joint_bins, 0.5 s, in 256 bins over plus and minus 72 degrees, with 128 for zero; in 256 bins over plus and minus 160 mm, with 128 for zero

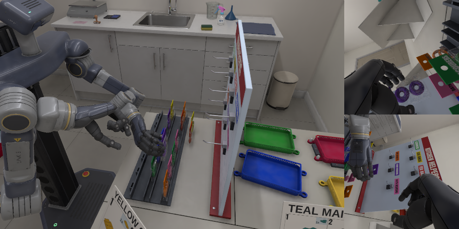R joints 54 82 -18 87 88 -102 -53, 497 -319 383, 60 0 -80, 30 93 23, 16, tips 15 25 125, 15 68 126, 7 44 74, -10 41 66, -21 39 60. L joints 1 56 -60 96 11 -57 -37, 557 -142 193, 93 -1 -37, 1 100 0, 52, tips 16 -13 125, 21 -80 125, 4 -81 125, -13 -80 122, -27 -79 109. Torso joints 450. Base. Camera 705 -726 788, -15 78 -60, 98 18 0

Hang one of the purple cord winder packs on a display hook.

128 128 128 128 128 128 128 42 128 128 128 128 128 128 128 128 128 128 128 128 128 128 128 160 131 126 125 162 146 101 101 127 132 129 128 127 128 128 128 128 128 128 128 128 128 128 129 128 128 128
